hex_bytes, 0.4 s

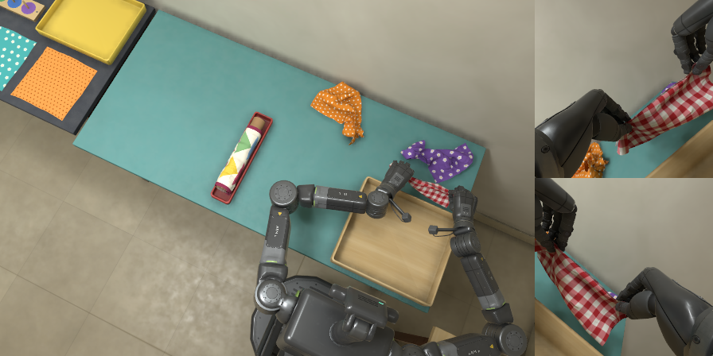R 662 1477 372, 11 83 54, 17 -55 82, 0, tips 15 38 126, 20 51 126, 4 50 126, -13 47 122, -28 49 109. L 502 1476 448, 35 84 43, -53 55 -64, 0, tips 15 -39 125, 21 -52 126, 4 -49 126, -13 -47 122, -28 -49 109. Base. Camera 1626, 1 96 28, 100 -1 0

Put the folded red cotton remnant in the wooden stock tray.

8276CC8857F3803801FFF80080080080080080080080080080080080080080080082B93087C8088007FEFFF800800800800800800800800800800800800800800800800800800
